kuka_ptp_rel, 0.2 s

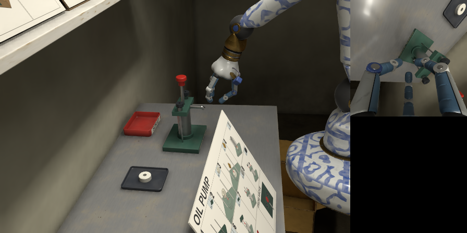R joints -6 4 -13 123 12 35 -27, 484 -26 181, 34 6 -94, 92 17 35, 31, tips 0 -24 147, 20 11 147, -20 12 147. Torso joints 506. Base. Camera 116 1060 721, 38 -80 -47, -92 -40 -8

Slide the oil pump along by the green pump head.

PTP_REL {A1 0.02, A2 1.26, A3 0.14, A4 -0.76, A5 0.51, A6 -0.43, A7 -0.26}
GRIP(31.3)
